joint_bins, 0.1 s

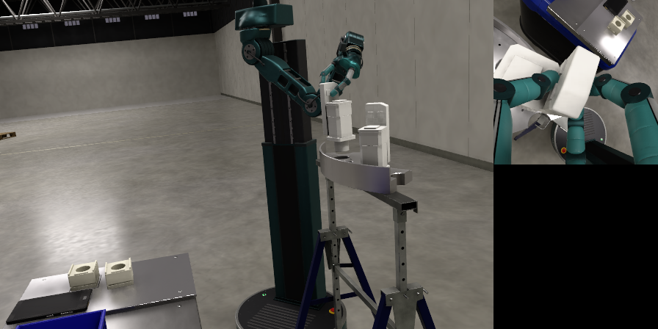R joints -84 44 107 -54 -105 149, 310 399 554, 64 -35 -68, -51 -86 -3, 19, tips 0 -27 152, 11 6 149, -12 7 150. Torso joints 829. Camera 1689 1002 665, -80 -56 -21, -55 83 -10

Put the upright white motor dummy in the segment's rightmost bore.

128 128 127 128 128 128 8 128 128 128 128 128 128 128 128 128 128
